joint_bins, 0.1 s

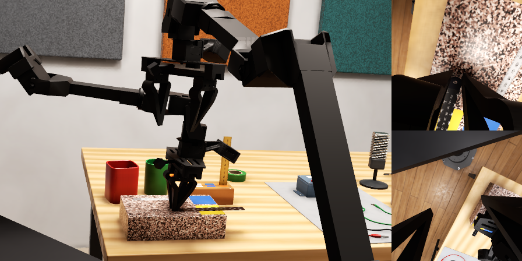R joints 61 31 43 1 109 62, 289 -44 266, -4 -3 -100, 1 100 -3, 66. L joints 49 53 42 1 90 12, 424 48 62, -7 5 -100, 60 80 -1, 13. Camera -459 -618 451, 80 57 -21, 59 -80 8

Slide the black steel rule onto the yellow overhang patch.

128 128 128 128 128 128 255 128 129 123 128 133 128 109
